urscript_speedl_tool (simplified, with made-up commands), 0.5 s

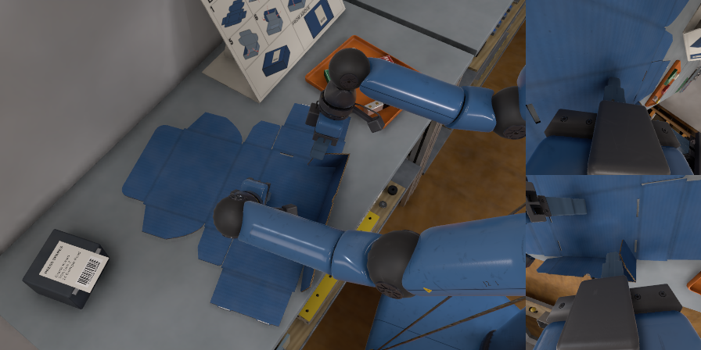R 82 917 631, -21 96 -15, 21 20 96, 0. L -38 1003 576, 22 75 62, 26 -66 71, 0. Base. Camera 1818, -3 85 53, 100 4 0

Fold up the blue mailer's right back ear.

right: speedl(in_tool([0.160, 0.130, -0.002, -0.14, -0.17, 0.13]), a=5)
right: rq_move(126)
left: speedl(in_tool([0.000, 0.000, 0.000, 0.00, 0.00, 0.00]), a=5)
left: rq_move(255)
set_base([0.000, 0.000, 0.000])
